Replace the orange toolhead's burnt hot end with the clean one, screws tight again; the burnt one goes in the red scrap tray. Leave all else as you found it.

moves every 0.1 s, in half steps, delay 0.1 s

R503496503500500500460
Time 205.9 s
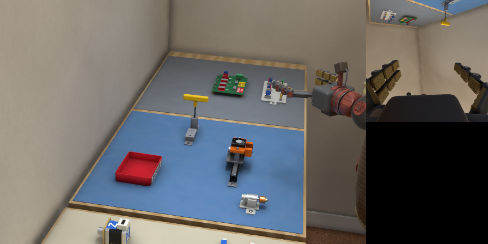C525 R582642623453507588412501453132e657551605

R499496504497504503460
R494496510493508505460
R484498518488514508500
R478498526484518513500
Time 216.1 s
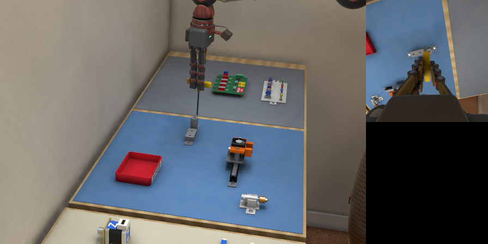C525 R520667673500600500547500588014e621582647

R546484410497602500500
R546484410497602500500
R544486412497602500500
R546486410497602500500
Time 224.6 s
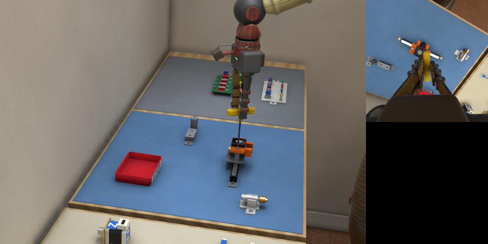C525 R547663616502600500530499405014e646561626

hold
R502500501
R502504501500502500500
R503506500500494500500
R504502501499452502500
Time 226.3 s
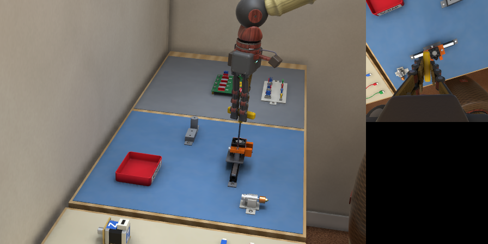C525 R547664616499600500537500593014e646560626

R503498500500382500500
R504498501500380500500
R504498501500380500500
R504498501500380500500
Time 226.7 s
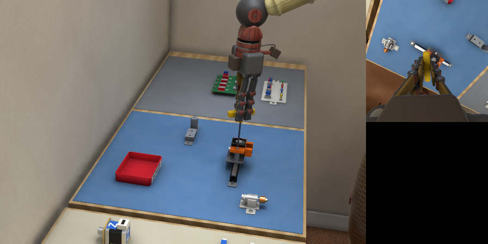C525 R547664616499600499451500587014e646560626

R503498500500380500500
R503498500500380500500
R504498501500380500500
R504498501500382500500
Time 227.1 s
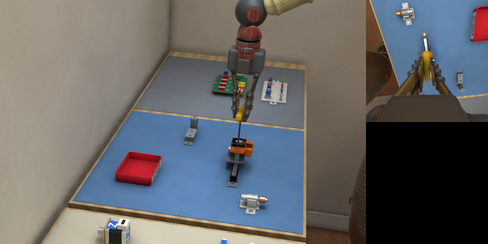C525 R547664616500600499401500517014e645559626

R504498501500382500500
R504498501500380500500
R504498501500388500500
R504498501500430500500
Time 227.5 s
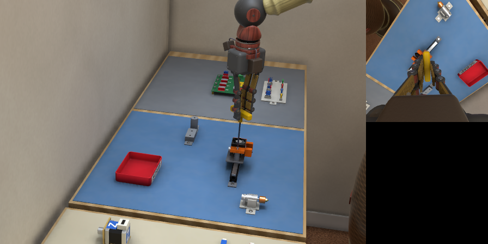C525 R547664616501600499424500435014e645559626

R504498501500474500500
hold
hold
R502492501
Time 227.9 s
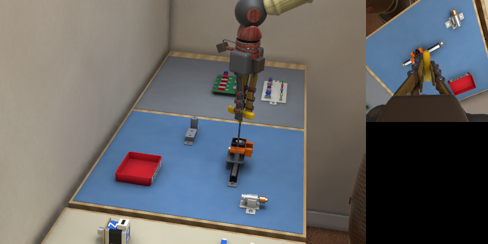C525 R547664616501600499439500421014e645559626

R502488501498508499500
R502486501498550499500
R503490500499594502500
R503494500500614500500
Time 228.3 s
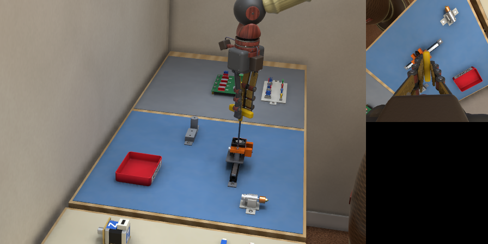C525 R547663616501600498421500438014e645559626

R502494501500618500500
R502496501500620500500
R502496501500620500500
R503496503500618500500
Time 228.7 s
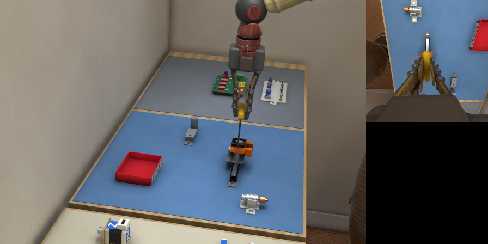C525 R547663616500600499402500521014e646558626

R503496503500618500500
R503498500498620499500
R503498500498620499500
R503498503500620500500
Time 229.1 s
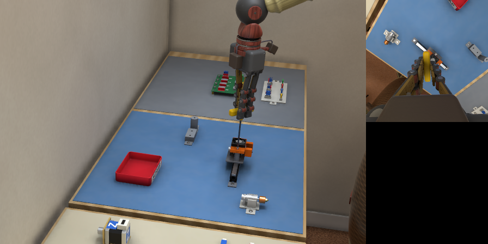C525 R547663616500600499455501589014e646558626

R503496503500620500500
R504494501499618502500
R503494500500618500500
R502496501500620500500
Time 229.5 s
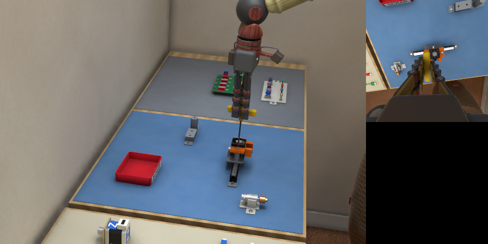C525 R547663616499600500540500592014e646557626

R502498501498620499500
R503498503499620502500
R504496501499620502500
R504496501500620500500
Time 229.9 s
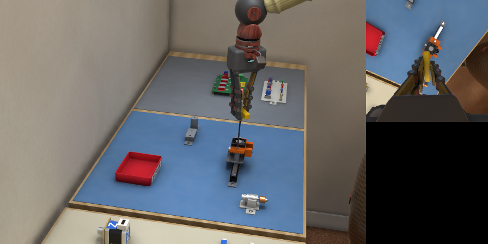C525 R546663616500600500593500537014e645557626

R504496501500620500500
R503496500500618500500
R503496500500618500500
R503496500500620500500
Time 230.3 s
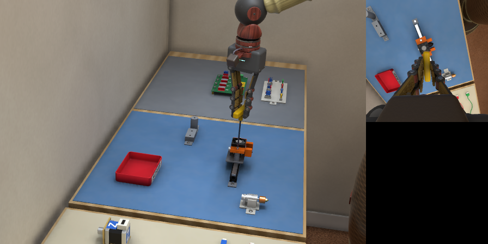C525 R547663616501600501581500442014e645557626

R504496501499612502500
R504496501499570502500
R503496503500526500500
hold
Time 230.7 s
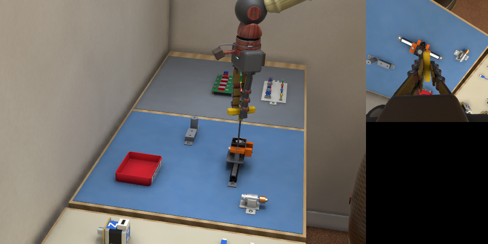C525 R547663616501600500530500405014e645557626

hold
hold
hold
R503498500
R503500500
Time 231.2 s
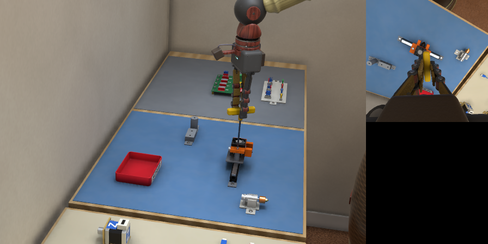C525 R547663616501600500529500404014e645557626

R503504500
R503506500499492502500
R504502501499452502500
R503498500499408502500
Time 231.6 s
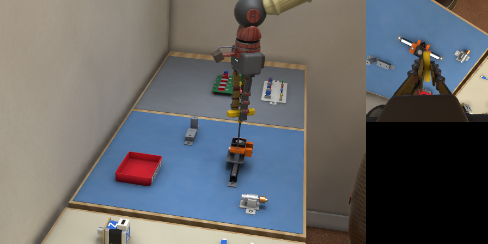C525 R547664616501600500536500407014e644557626

R502498501500386500500
R502498501500380500500
R502498501500380500500
R503498500499380502500
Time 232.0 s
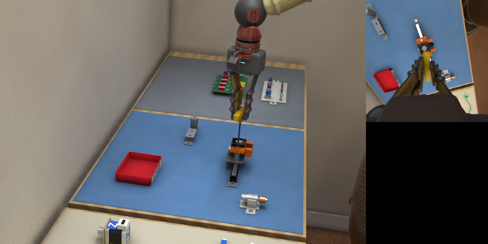C525 R547664616501600501589500454014e644557626

R503498500499380502500
R503498500500380500500
R503498500500382500500
R503498500498382499500
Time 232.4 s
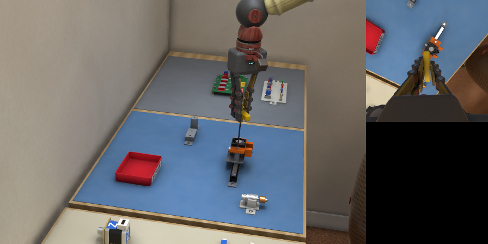C525 R547664616500600501587500550014e645557626

R503498500498380499500
R503498500500380500500
R504498501499380502500
R504498501499380502500
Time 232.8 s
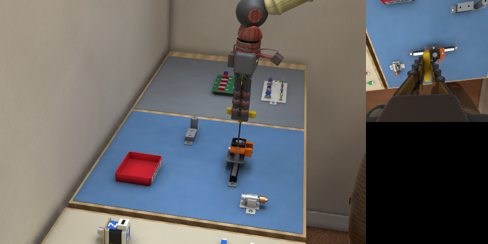C525 R547664616499600500516500599014e645556626

R503498500500380500500
R503498500501382498500
R503498500500382500500
R504498501500380500500
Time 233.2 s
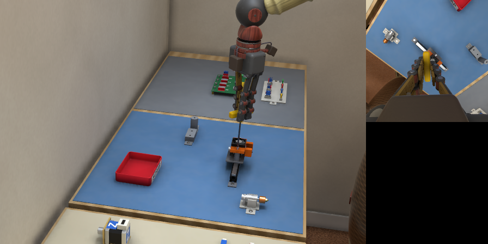C525 R547664616500600499434500575014e645556626

R504498501500380500500
R504498501500380500500
R504498501500380500500
R504498501500380500500
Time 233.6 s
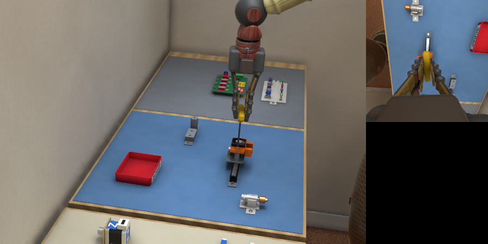C525 R547664616500600499400500495014e644556626

R503498500500380500500
R503498500500388500500
R503498500499430502500
hold
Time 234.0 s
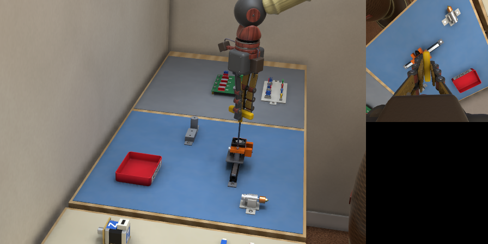C525 R547664616501600499436500423014e644556626

Re499528502
R503498500498500499500
hold
Re502520501
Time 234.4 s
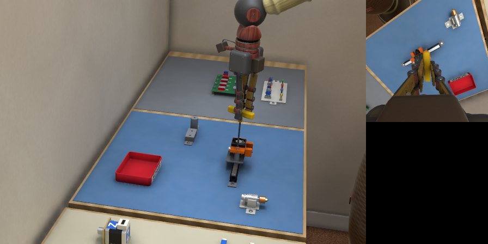C525 R547664616501600499439500421014e644557626

hold
Re500516500
hold
hold
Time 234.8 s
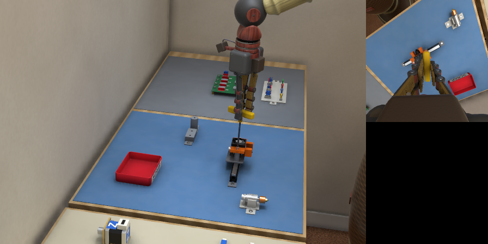C525 R547664616501600499439500421014e645558626

R503492500
R503488500497508500500
R503486500497550500500
R503488503499594502500
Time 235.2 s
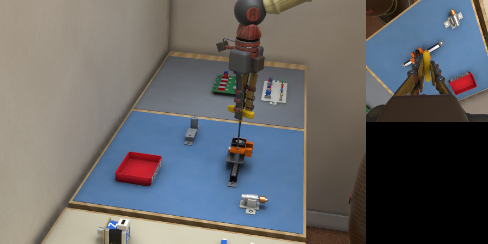C525 R547664616501600499437500422014e645558626

R503494503500614500500
R502496501498618499500
R502498501500618497500
R502496501501620498500
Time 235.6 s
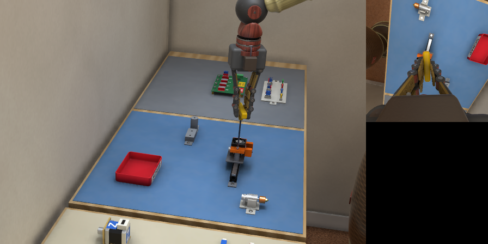C525 R547663616500600498400500499014e646558627

R502496501500620500500
R503496500500618500500
R503496503500618500500
R503496503500620500500
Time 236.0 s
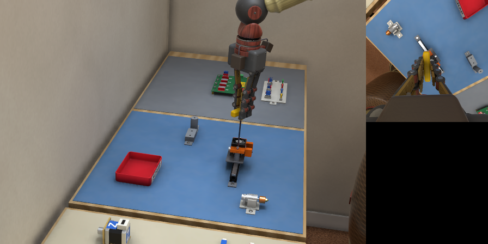C525 R547663616500600499436501577014e646557626

R502496501499620502500
R502496501499620502500
R503496500498620499500
R504496501498620499500
